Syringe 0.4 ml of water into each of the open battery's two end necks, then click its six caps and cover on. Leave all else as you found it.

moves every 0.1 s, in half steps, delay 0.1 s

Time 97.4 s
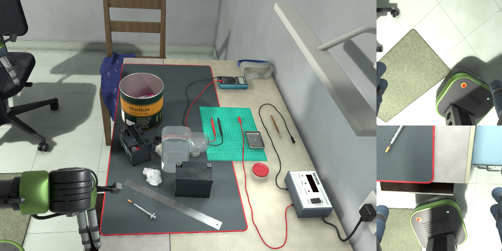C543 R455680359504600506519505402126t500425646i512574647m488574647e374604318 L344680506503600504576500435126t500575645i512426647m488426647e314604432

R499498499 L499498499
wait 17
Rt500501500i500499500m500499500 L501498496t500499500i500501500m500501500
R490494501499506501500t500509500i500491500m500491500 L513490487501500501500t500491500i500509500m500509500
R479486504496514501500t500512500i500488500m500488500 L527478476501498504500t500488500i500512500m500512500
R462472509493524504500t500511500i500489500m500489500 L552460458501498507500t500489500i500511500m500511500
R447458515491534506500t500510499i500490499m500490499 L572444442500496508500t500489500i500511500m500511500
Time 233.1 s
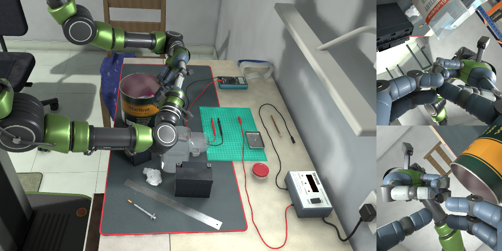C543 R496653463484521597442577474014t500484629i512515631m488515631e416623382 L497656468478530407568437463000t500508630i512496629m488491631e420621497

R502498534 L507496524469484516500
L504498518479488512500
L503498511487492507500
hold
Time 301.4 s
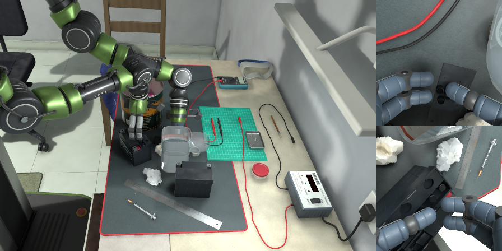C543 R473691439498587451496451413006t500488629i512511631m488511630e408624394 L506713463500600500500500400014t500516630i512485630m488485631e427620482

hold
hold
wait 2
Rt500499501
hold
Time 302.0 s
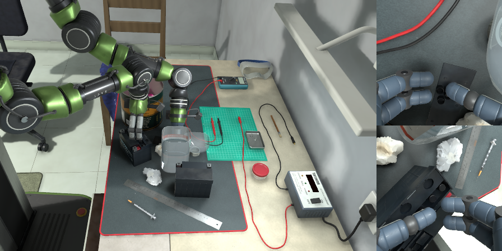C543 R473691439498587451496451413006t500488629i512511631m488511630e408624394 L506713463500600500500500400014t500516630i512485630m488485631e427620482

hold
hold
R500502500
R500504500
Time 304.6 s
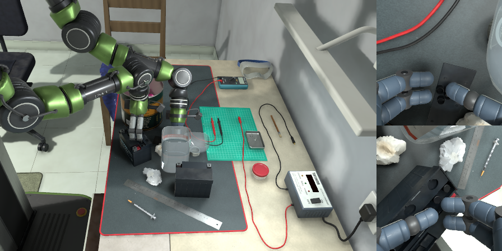C543 R473693439498587451496451413004t500490628i512511631m488511630e408623395 L506713463500600500500500400014t500516630i512485630m488485631e427620482

hold
hold
R499504501t500496502
R497506503
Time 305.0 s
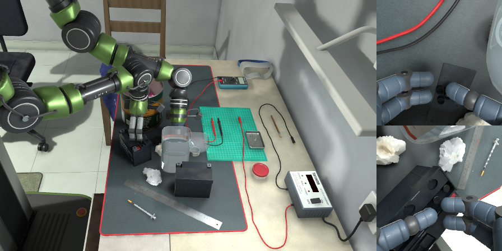C543 R473693439498587451496451413005t500489628i512511631m488511630e408623395 L506713463500600500500500400014t500516630i512485630m488485631e427620482

Rt500496503
R497508503t500495503
hold
Rt500494504
Rt500493505
R497506500497500500500
Rt500492505
Rt500491505
R497506500
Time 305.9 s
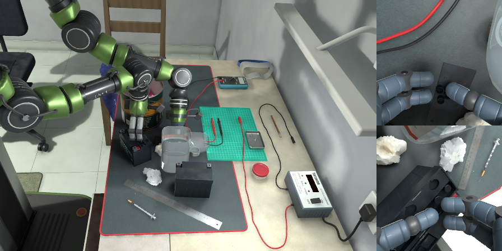C543 R473693440498587451496450413004t500490628i512511631m488511630e409623395 L506713463500600500500500400014t500516630i512485630m488485631e427620482

R497500500t500490506
R497492500t500485506i500504500m500504501 Lt500496500i500504500m500505500
R497486503t500485505 L496500501t500495500i500505500
R497482503t500485504i500504500 Lt500495500i500505500m500505500
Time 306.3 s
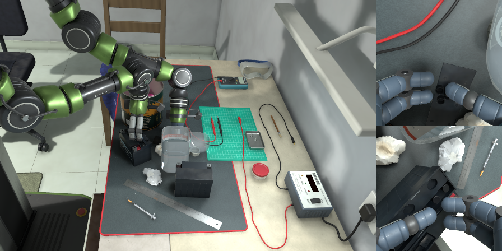C543 R473692439498587450496450413009t500486630i512512631m488513631e409623395 L506713463500600500500500400010t500514630i512487631m488487631e427620482

R496478504m500502500 Lt500495500i500505500m500505500
R497472506 Lt500495500i500505500m500505500
R498468507500500500500t500496501 Lt500495500i500505500m500505500
R497472506t500507498 Lt500499499i500500499m500501499
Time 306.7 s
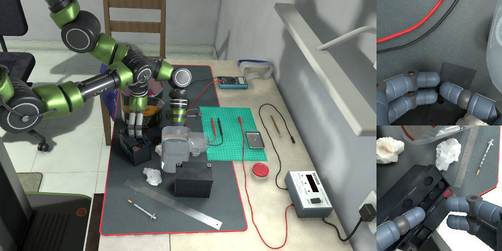C543 R473688440498587450496450413024t500474633i512515631m488515631e408623395 L506713463500600500500500400000t500509630i512493631m488491632e427620482

R497478503t500509497 Lt500498498i500500499m500503498
R497482503t500509497 Lt500498497i500500499m500503497
Lt500498499
Rt500502499
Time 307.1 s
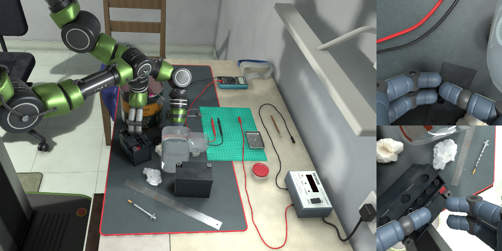C543 R472685440498587450497450413016t500483630i512515631m488515631e408623395 L506713463500600500500500400000t500508629i512493630m488491631e426620482

L499498501
Lm500504498
hold
hold
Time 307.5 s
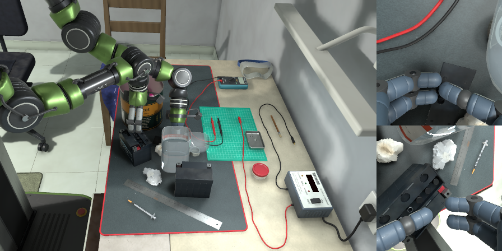C543 R472684440498587450497450413014t500484630i512515631m488515631e408623395 L506713463500600500500500400000t500508629i512494630m488491631e427620482

hold
hold
Lt500497499i500501500
hold
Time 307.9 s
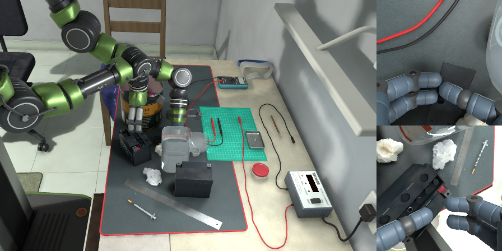C543 R472684440498587450497450413014t500484630i512515631m488515631e408623395 L506713463500600500500500400000t500508629i512494630m488492631e427620482

hold
hold
Lt500497498
hold
hold
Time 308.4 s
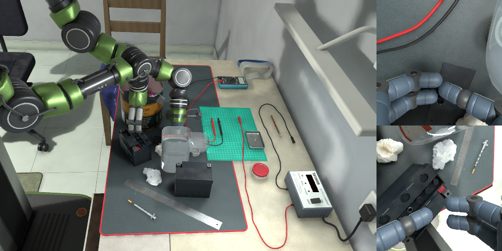C543 R472684440498587450497450413014t500484630i512515631m488515631e408623395 L506713463500600500500500400000t500508630i512495630m488491631e427620482

R499500504506500503500 L496490501
R498498510510498507500 L496480501
R498498516520498514500 L496468501
R498496521528498520500 L499458501
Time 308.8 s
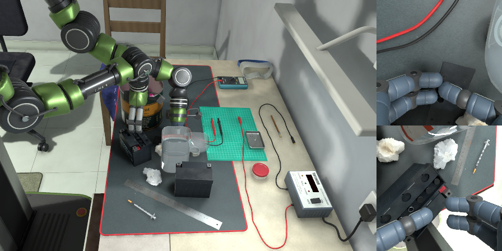C543 R472684440497588452498452412014t500484630i512515631m488515631e408623395 L506712463500600500500500400000t500508629i512495630m488491631e426620482

R500496525535498525500 L497440503497498503500
R498496530539498526500 L497422506494494506500
R500492531541500525500 L497410508484488512500
R501490533542502523500 L494406511476480518500
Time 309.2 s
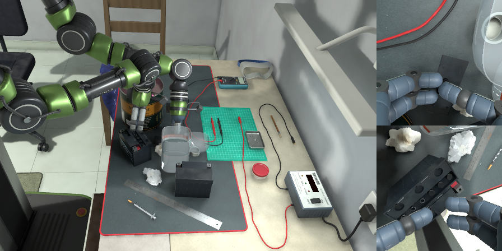C543 R472684444486593467504467406014t500484630i512515631m488515631e411623394 L506704463499600499501499400000t500508629i512495630m488491631e422622482

R502486531542504523500 L493404513470476524500
R505486531543504522500 L493404513467472526500
R507482530543506522500 L494406514464472526500
R507480530545508521500 L493408515464474526500
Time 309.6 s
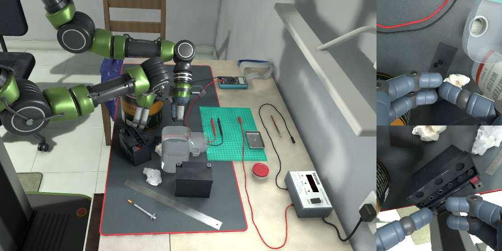C543 R472682450474596489505490401014t500484630i512515631m488515631e414622392 L505689464490598484513485402000t500508629i512495630m488491631e422622485

R508476528545510521500 L493412515461474526500
R511474528545512518500 L493416515461474526500
R512472527545514518500 L493422515461474526500
R515470527544514516500 L491428514461476526500
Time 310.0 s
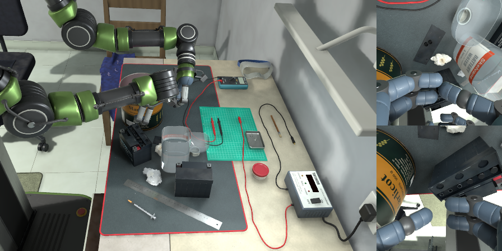C543 R474679455463592513500515401014t500484630i512515631m488515631e417622390 L504674465480591462531469410000t500508629i512495630m488491631e423621489

R517468526544516516500 L490436515460476525500
R519468523544518513500 L490442515460478525500
R521466522544520513500 L490450515459478523500
R522466520544522513500 L490456515457480522500
